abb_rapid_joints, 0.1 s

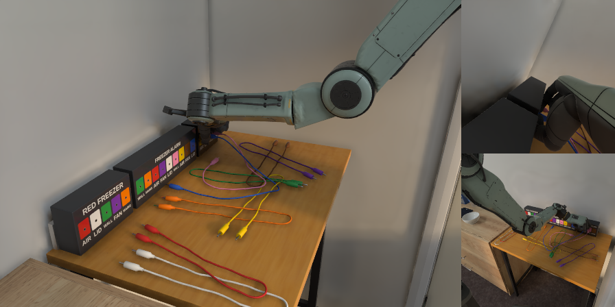R joints -5 26 57 -60 -73 103, 720 -136 47, 27 -32 -91, 12 -92 36, 0, tips 21 44 129, 24 68 133, 8 54 76, -13 51 67. Torso joints 721. Camera 131 798 494, 44 -80 -41, -88 -48 0
MoveAbsJ [-4.9,26.0,56.7,-60.3,-73.5,103.0], vmax, fine, tool0;
g_MoveTo 0.0;
Set_thumb [20.9,43.8,129.1];
Set_index [24.4,68.5,132.6];
Set_middle [8.4,53.6,75.8];
Set_ring [-13.5,51.3,67.4];
Set_torso [720.8];

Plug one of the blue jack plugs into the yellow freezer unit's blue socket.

MoveAbsJ [-5.0,25.9,57.4,-60.2,-73.7,102.5], vmax, fine, tool0;
Set_thumb [20.8,43.4,128.7];
Set_index [24.4,69.5,132.0];
Set_middle [8.3,54.2,76.2];
Set_ring [-13.5,51.1,67.7];
